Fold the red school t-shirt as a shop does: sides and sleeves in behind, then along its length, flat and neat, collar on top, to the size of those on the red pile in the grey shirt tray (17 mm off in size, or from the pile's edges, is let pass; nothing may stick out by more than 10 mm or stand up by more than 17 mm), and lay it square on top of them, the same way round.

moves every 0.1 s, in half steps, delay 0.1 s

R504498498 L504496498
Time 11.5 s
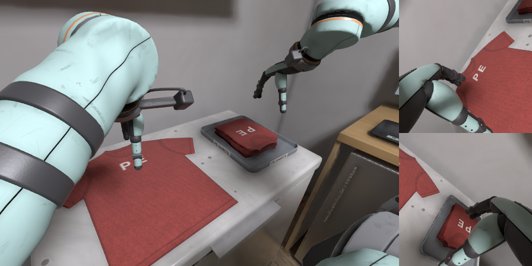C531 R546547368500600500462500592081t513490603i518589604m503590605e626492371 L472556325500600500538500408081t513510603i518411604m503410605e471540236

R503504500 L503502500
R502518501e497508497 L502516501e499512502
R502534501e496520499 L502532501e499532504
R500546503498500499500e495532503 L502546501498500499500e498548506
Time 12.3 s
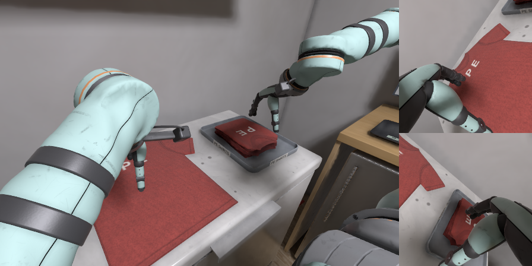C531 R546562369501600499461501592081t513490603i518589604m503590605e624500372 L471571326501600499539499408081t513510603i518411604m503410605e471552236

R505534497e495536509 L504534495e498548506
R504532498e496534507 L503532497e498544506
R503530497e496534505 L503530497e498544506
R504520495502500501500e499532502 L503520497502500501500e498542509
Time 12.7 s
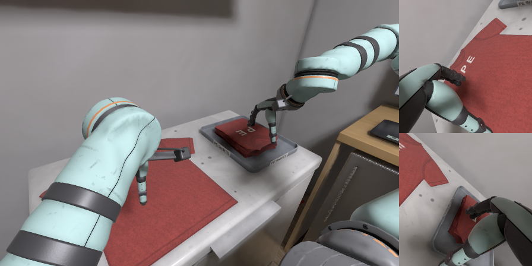C531 R546570369501600499461501592081t513490603i518589604m503590605e623508374 L471579326501600499538499408081t513510603i518411604m503410605e471563237

R505504494e501516498 L505504497
Re501500496 L507494495
R504492495 L505492494
hold
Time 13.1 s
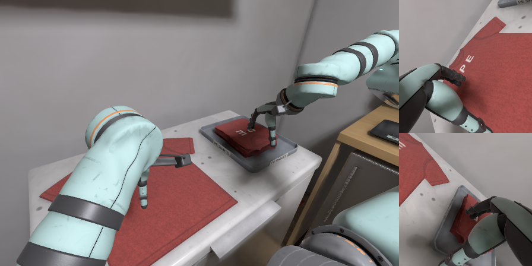C531 R546571368500600500461500592081t513490603i518589604m503590605e624511373 L472581325500600500538500408081t513510603i518411604m503410605e471569238

hold
hold
B499506496
B498518487
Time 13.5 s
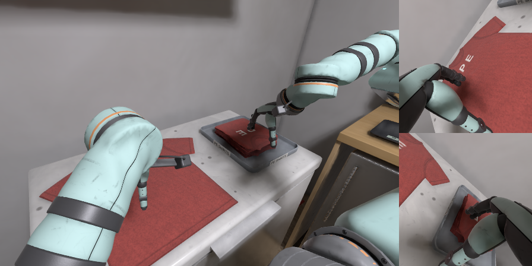C531 R546572368501600500461500592081t513490603i518589604m503590605e624511373 L472581325500600500538499408081t513510603i518411604m503410605e471569238

B497531477
B496543469
B495552463
B494557460
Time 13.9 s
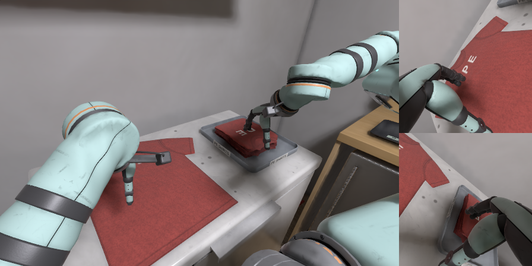C531 R541572365500600500469500595081t513490603i518589604m503590605e619511366 L463581328500600500531500405081t513510603i518411604m503410605e457569240

L500498500 B494558459
B495555461
B496549466
B496538473
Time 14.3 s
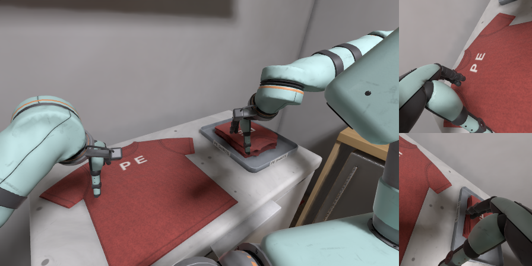C531 R529572360501600500480500598081t513490603i518589604m503590605e607511352 L447581333501600500519500402081t513510603i518411604m503410605e432569247

B497525482
B499511492
hold
hold
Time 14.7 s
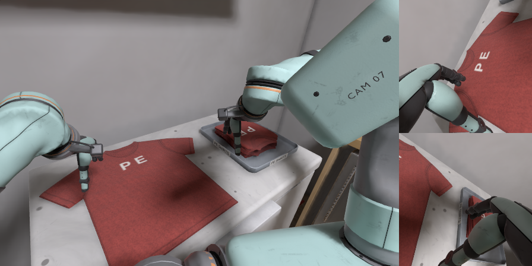C531 R525572359500600500485500599081t513490603i518589604m503590605e602511346 L442581336500600500515500401081t513510603i518411604m503410605e420568252

hold
hold
hold
hold
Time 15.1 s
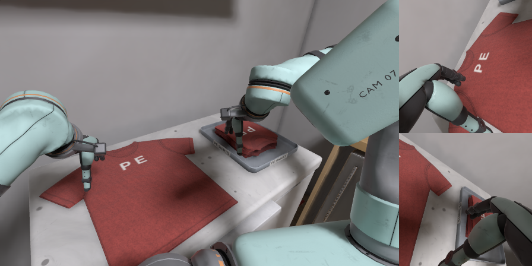C531 R525572359501600500485500599081t513490603i518589604m503590605e601511346 L442581336501600500515500401081t513510603i518411604m503410605e420569251

hold
hold
hold
B500500501
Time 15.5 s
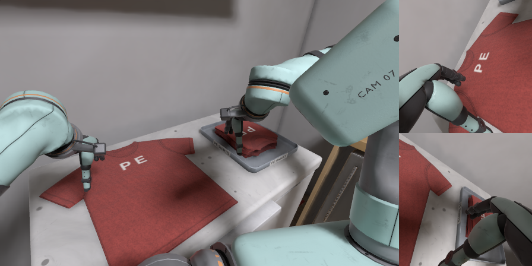C531 R525572359500600500485500599081t513490603i518589604m503590605e602511346 L443581336500600500515500401081t513510603i518411604m503410605e420569252

B500501510
B500502526
B501503541
B501504548
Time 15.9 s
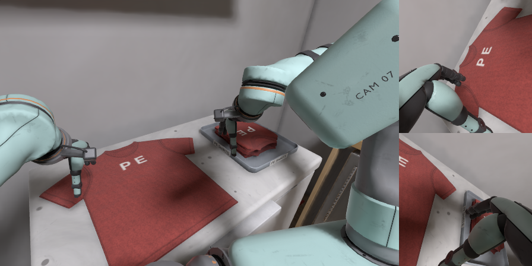C531 R519572358500600500480500598081t513490603i518589604m503590605e598511348 L438581330500600499520499402081t513510603i518411604m503410605e420569246

B501504543
B500503528
hold
hold
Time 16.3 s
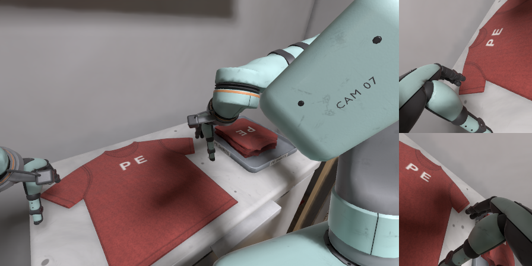C531 R506572353501600500469500595081t513490603i518589604m503590605e585511352 L428581316501600500531500405081t513510603i518411604m503410605e420569230

hold
hold
hold
hold
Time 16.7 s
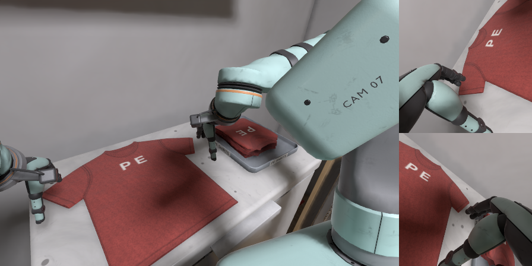C531 R507572353501600500469500595081t513490603i518589604m503590605e585511352 L429581317500600500530499405081t513510603i518411604m503410605e420569230

hold
hold
L503496505500504500500t500499500i500501500m500502500
L500496513502510501500t500493501i500507501m500507500
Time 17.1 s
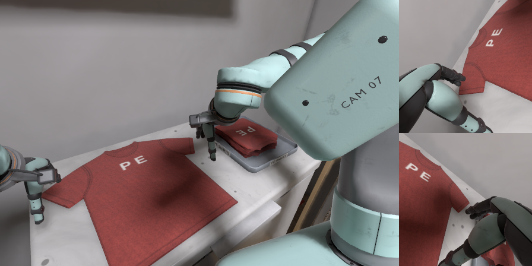C531 R507572353501600500469500595081t513490603i518589604m503590605e585511352 L429581317500600500530499405081t513510603i518411604m503411605e420569230

L499496523500514503500t500489501i500512501m500512500
L497496531500520503500t500485501i500514501m500512500
L498494540502526504500t500487500i500512500m500512500
L495494546502530504500t500495500i500501500m500504500
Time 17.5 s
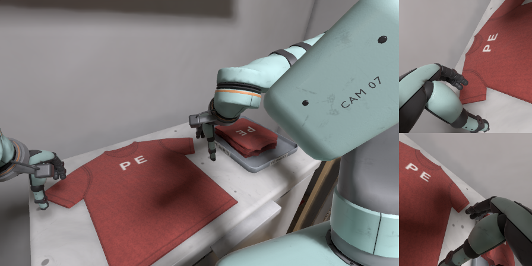C531 R507572353501600500469500595081t513490603i518589604m503590605e585511352 L428581325498600500514500401058t513496605i518426606m503424605e419566235

L495494549502532504500t500490500i500506500m500505500
L497494550503532503500t500497500i500502500m500502500
L497494550503532503500t500497500i500504500m500505500
L495494549503532505500t500495500i500502500m500502500
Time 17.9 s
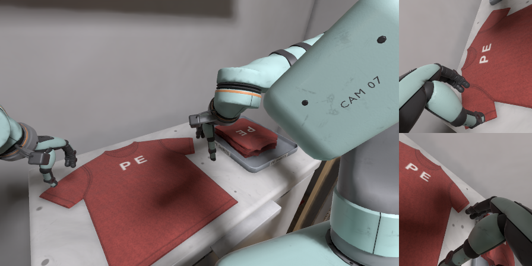C531 R507572353501600500469500595081t513490603i518589604m503590605e585511352 L426580336497600501490501401048t513490605i518430606m504429605e417559243

L495494549503532505500t501482497i500511499m500506499
L495494549502532504500t500498500i500502500m500501500
L495494549502532504500t500505500i500499500m500501500
L495494549505532504500
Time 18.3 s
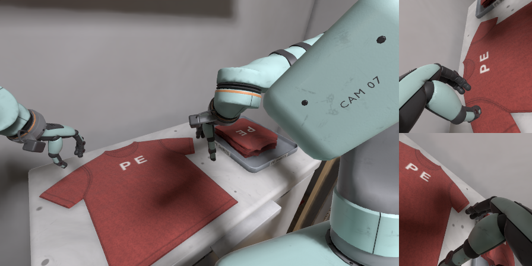C531 R507572353501600500469500595081t513490603i518589604m503590605e585511352 L425580346494600503468501405035t513481604i518435605m504432605e418550250

L495494549505532504500
L494494550503532505500
L494492550502534507500e523468575
L497492550503534505500e509506576
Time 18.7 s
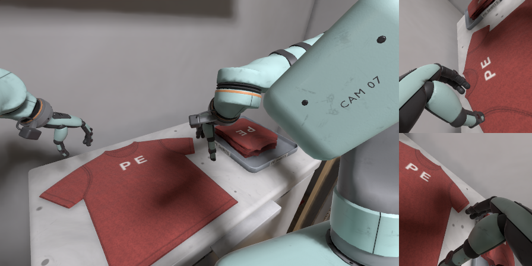C531 R507572353501600500469500595081t513490603i518589604m503590605e585511352 L423579358492600506446501416044t513489604i518432606m504432605e423536263

L497494550502532504500e500534577
L494496547502530504500e502542578
L496498539503526503500e504542572
L498498533503522503500e511536562
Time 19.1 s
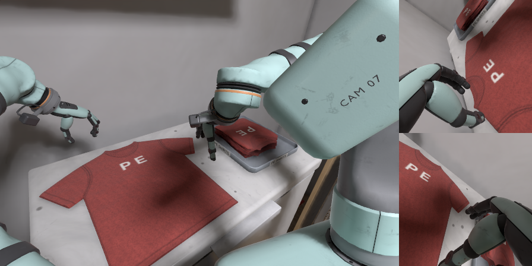C531 R507572353501600500469500595081t513490603i518589604m503590605e585511352 L421578369492599509427500432044t513489604i518432606m504432605e425541279

L501496524502516504500e511524552
L501494517500512503500e513516540
hold
hold
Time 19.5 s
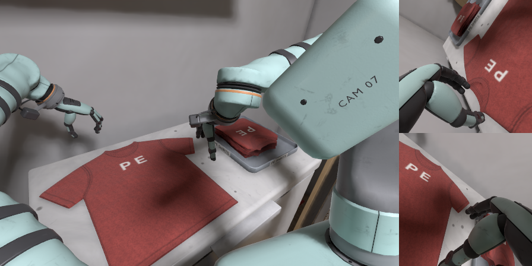C531 R507572353501600500469500595081t513490603i518589604m503590605e585511352 L421579374492599511420500440044t513489604i518432606m504432605e427546289

hold
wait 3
L504496498
L505494497
hold
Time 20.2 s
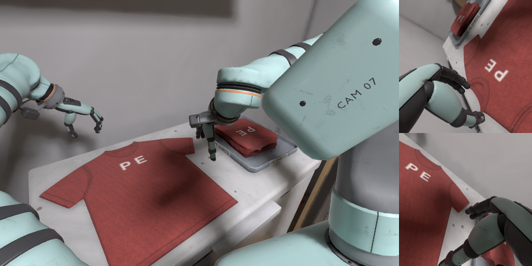C531 R507572353501600500469500595081t513490603i518589604m503590605e585511352 L421578374491599511420500440044t513489604i518432606m504432605e427546290

L505494497
hold
hold
hold
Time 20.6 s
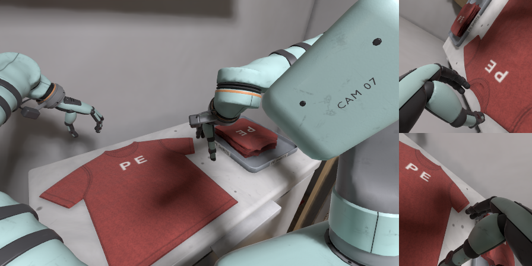C531 R507572353501600500469500595081t513490603i518589604m503590605e585511352 L421578374491599511420500440044t513489604i518432606m504432605e427546289

R501500493497500500500
R497504485490500502500e495504503
R494512474483500504500e493506505
R490516463475502505500e491510508
R486520449465502507500e488514511
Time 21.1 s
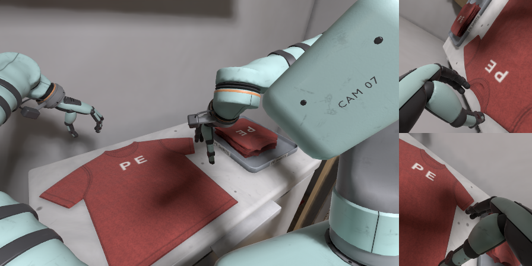C531 R506574348499600490470509595081t513490603i518589604m503590605e583512352 L421578374491599511420500440044t513489604i518432606m504432605e427546289

R481520436458504509500e487514510
R477518422450508510500e484518513
R473514409440512512500e483522514
R468504399431516513500e483524514
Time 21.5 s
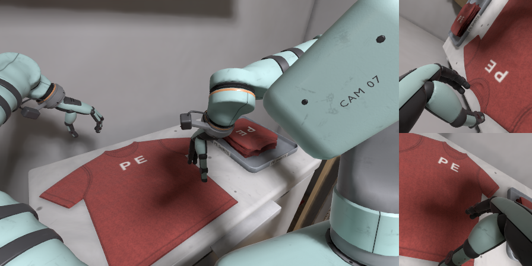C531 R501578335493593463472534590081t513490603i518589604m503590605e581514354 L421578374491599511420500440044t513489604i518432606m504432605e427546289

R465490394423522513500e481528516
R460472390417530511500e480530517
R455454396410538507500e477532517
R449438406402544504500e477534517
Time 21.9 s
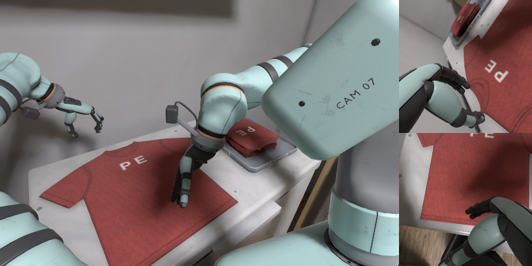C531 R492576311476558422481576563081t513490603i518589604m503590605e576519356 L421578374491599511420500440044t513489604i518432606m504432605e427546289

R440424425399550498500e476540519
R433416449396556493500e476542519
R429414476392562485500e477542517
R428420504392566476500e477546517
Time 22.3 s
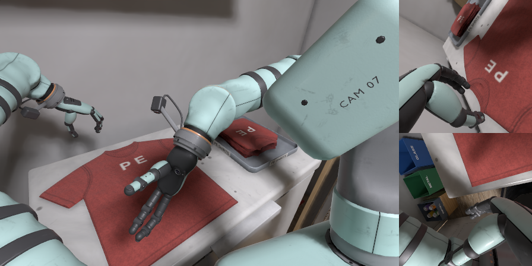C531 R475556294439489422496599489081t513490603i518589604m503590605e570527359 L421578374491599511420500440044t513489604i518432606m504432605e427546289

R427438530393568469500e479546516
R430458551393568462500e477544512
R440486564396568453500
R453514568399566448500e481538510
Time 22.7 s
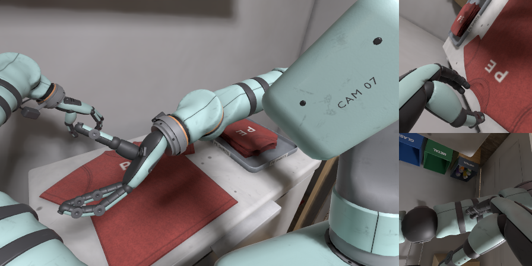C531 R460545301409468475496569428081t513490603i518589604m503590605e566533360 L421578374491599511420500440044t513489604i518432606m504432605e427546289

R468538565405562442500e484540510
R485560555411558438500e484538507
R500576540417554434500e485536505
R516582521424548435500e485532503
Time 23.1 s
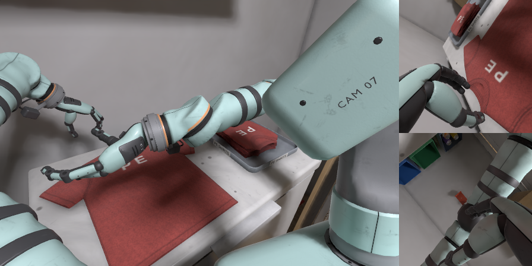C531 R451557319408522533467506406081t513490603i518589604m503590605e562542362 L421578374491599511420500440044t513489604i518432606m504432605e427546289

R530582505432542434500e486528501
R540576490441536434500e486524498
R548566478448528437500e487526500
R552554470454522443500e490522499
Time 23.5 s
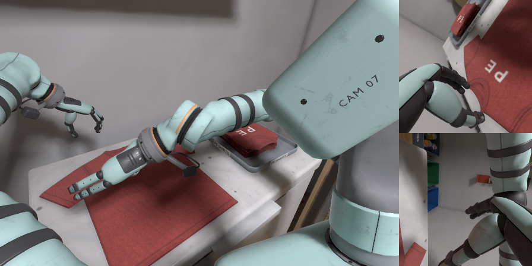C531 R459577319445578531437486423081t513490603i518589604m503590605e559548362 L421578374491599511420500440044t513489604i518432606m504432605e427546289

R553544469462518446500e490522499
R550532469466514453500e490522499
R546522471471510460500e494516500
R539512476479506466500e496512499
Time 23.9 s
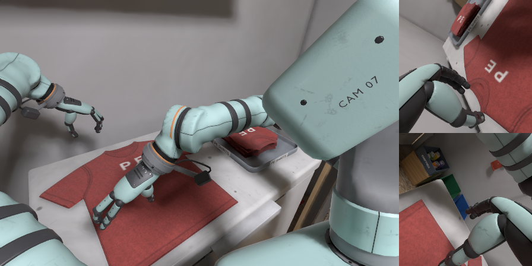C531 R471587312482598510424493435081t513490603i518589604m503590605e557551362 L421578374491599511420500440044t513489604i518432606m504432605e427546289

R531506479485504474500e491516498
R523504485490502484500
R513500490495500490500
hold
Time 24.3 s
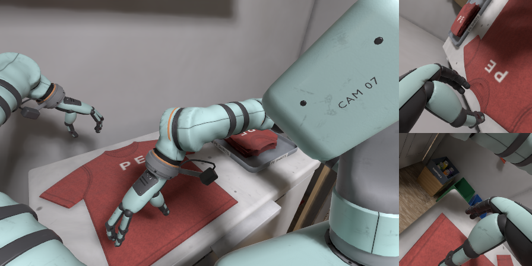C531 R477589308498600501422499438081t513490603i518589604m503590605e557553362 L421578374491599511420500440044t513489604i518432606m504432605e427546289

hold
R503498500
R503498500
hold
R504496498
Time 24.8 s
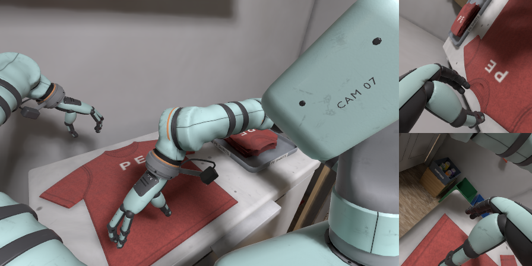C531 R478589308500600500422500438081t513490603i518589604m503590605e556553362 L421578374491599511420500440044t513489604i518432606m504432605e427546289

hold
R504494498
R504496498
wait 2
L503494497
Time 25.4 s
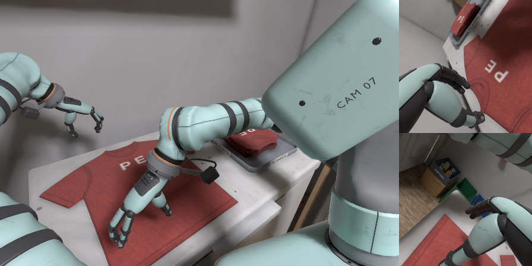C531 R478589308500600500422500438081t513490603i518589604m503590605e557552362 L421578374491599511420500440044t513489604i518432606m504432605e427546289

L500486494502496501500
L498474493500490503500
L496464489499484504500
L495456485500478503500e502474486
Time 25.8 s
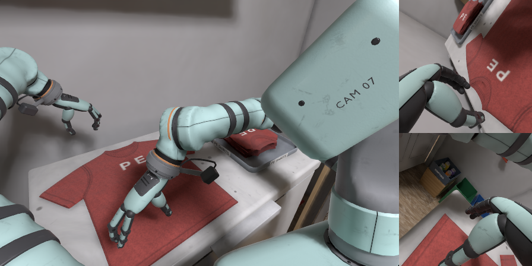C531 R478589308500600500422500438081t513490603i518589604m503590605e557552362 L420575373490599510423499436044t513489604i518432606m504432605e427545288

L488450480500474503500e503470479
L487442476502470501500e501472477
L482438472503464500500e500474469
L480438468504460498500e501474459
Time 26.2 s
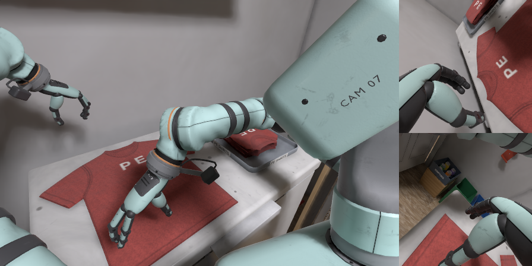C531 R478589308500600500422500438081t513490603i518589604m503590605e557552362 L417564369486599508438498421044t513489604i518432606m504432605e427539282

L480438462506456492500e499476455
L478440458509452489500e496484449
L478446455511450483500e493492447
L479454456514450478500e491500445
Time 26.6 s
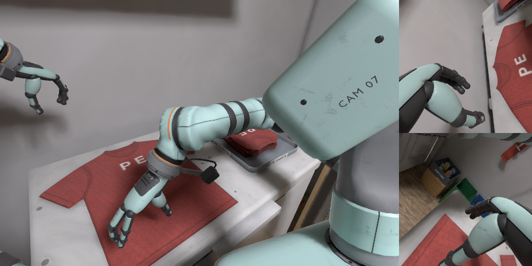C531 R478589308500600500422500438081t513490603i518589604m503590605e557552362 L411551361490599510469506405044t513489604i518432606m504432605e426534271

L478464458516452472500e490510447
L474476460517458470500e487522447
L464492459516466472500e482536456
L448512456511476475500
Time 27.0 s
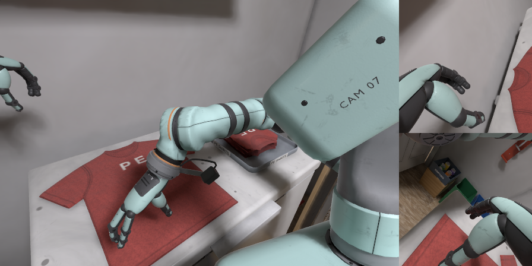C531 R478589308500600500422500438081t513490603i518589604m503590605e557552362 L405545352506598521506521402044t513489604i518432606m504432605e423537258

L437538454504490483500
L434566460501502490500e474570494
L446588477497516495500e472580518
L469598502494528498500e476574540
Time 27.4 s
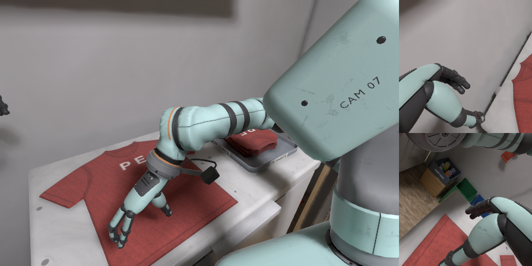C531 R478589308500600500422500438081t513490603i518589604m503590605e557552362 L391557344517595525514523404044t513489604i518432606m504432605e418550252

L495600522492534501500e482568555
L520592541492540503500e489558569
L540578558494546508500e495548583
L554560567497548510500e503534586
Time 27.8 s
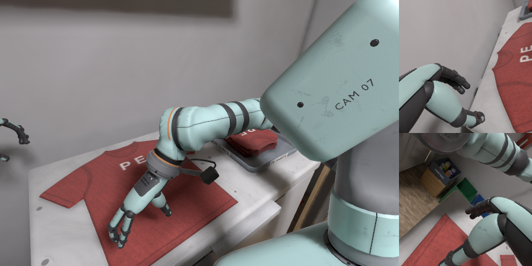C531 R478589308500600500422500438081t513490603i518589604m503590605e557553362 L391578350522597514486517403044t513489604i518432606m504432605e414565263

L564548570495548512500e510524593
L568532568497548513500e516512592
L569518564500546516500e518500586
L565508556499542517500e522494579
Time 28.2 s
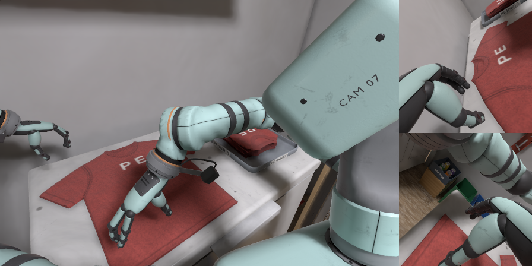C531 R478589308500600500422500438081t513490603i518589604m503590605e557552362 L404589365516599504450512414044t513489604i518432606m504432605e415570282

L560498546499536517500e523488569
L551492538500532516500e523486559
L541490529500526513500e523486551
L534490521501520511500e517490538
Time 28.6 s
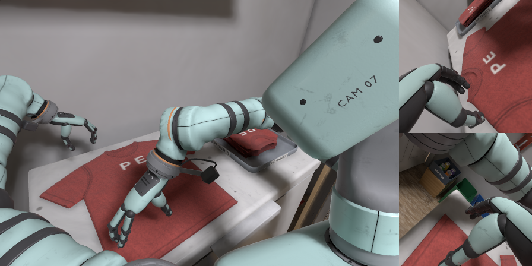C531 R478589308500600500422500438081t513490603i518589604m503590605e557552362 L416589376505600500428503431044t513489604i518432606m504432605e420567296

L524492512502514507500e512492526
L513494506
hold
hold
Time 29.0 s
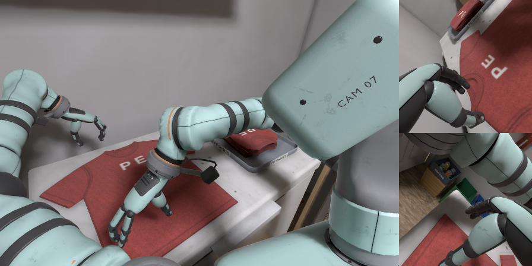C531 R478589308500600500422500438081t513490603i518589604m503590605e557552362 L419589379501600500422500438044t513489604i518432606m504432605e422565301

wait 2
R501500498t500504501i500497501m500496500 L503500497t500501500i500499500m500499500
R503506497t500509501i500491501m500490500 L503506497
R503514497t500511501i500489501m500488500 L504514498
R503518497t500513500i500488500m500488500 L503518500
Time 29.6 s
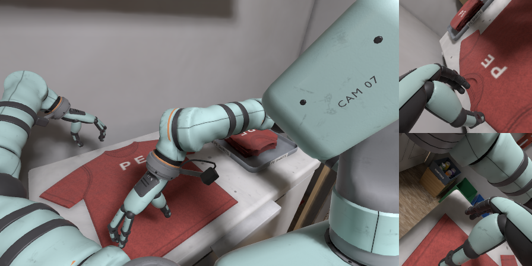C531 R478590308500600500422500438080t513493604i518585605m503586605e556553362 L419590379501600500422500438046t513490604i518432606m504431605e422566300

R503520497t500511500i500489500m500488500 L503520500
R504522495t500504500i500498500m500498500 L504522498500500503500
R504524495t501517499i500489500m500493500 L503522500
R503522497t500504500i500497500m500496500 L503520500
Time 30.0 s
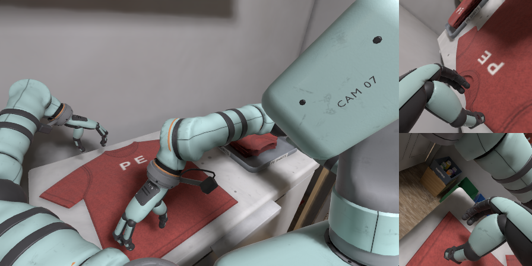C531 R478596307500600500422500438054t513506605i518573606m503573605e556557362 L419596379499600500422500437046t513490604i518431606m504431605e421569299

R503522497t500511499i500494499m500495499 L503522500
R503524497t499496500i500501500m500499500 L503522500
R503524497i500501500 L504522498
R504522495 L504522498
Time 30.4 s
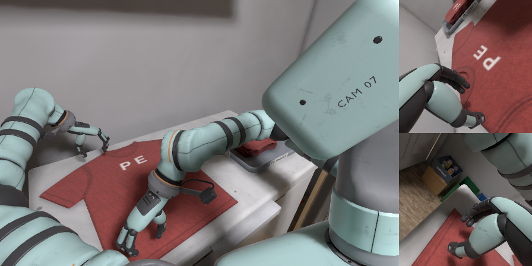C531 R478601307500600500422500438040t513515604i518567605m504568605e556559363 L419601379499600500422500437046t513490604i518431606m504431605e421572299

R503520497 L503520500
R503520497 L503518500
R503514497499500502500 L503514500
R503508497 L504508498
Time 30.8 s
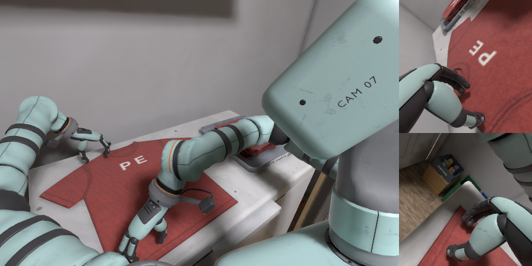C531 R478606307500600500422500438046t512510604i518568605m504569605e556563363 L419606380500600500422500437046t513490604i518431606m504431605e421574299

R501504498 L503502497
hold
hold
hold
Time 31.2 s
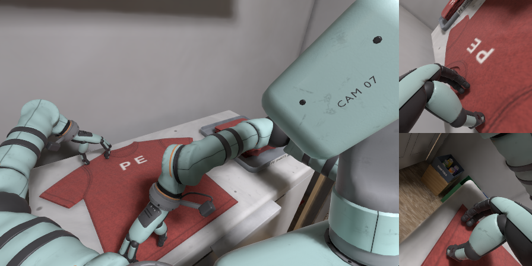C531 R478608306500600499422499438046t512510604i518568605m504569605e556564363 L419608380500600500422500437046t513490604i518431606m504431605e421575299

hold
R504500498 L504500498
R504502498 L504502498
R501502498 L503502500
R501502498 L501500498
